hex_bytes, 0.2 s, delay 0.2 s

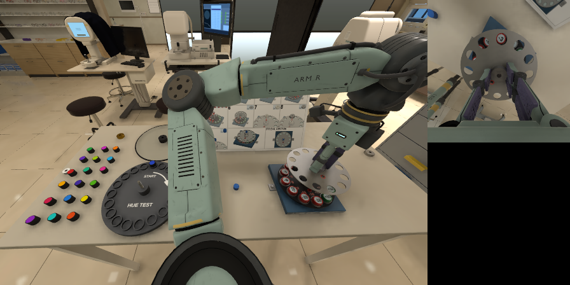R 288 306 241, 0 100 0, 81 0 58, 29. Base. Camera 433, 0 69 72, 100 0 0

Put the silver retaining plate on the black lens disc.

7FF80082A800800800D5F800800800
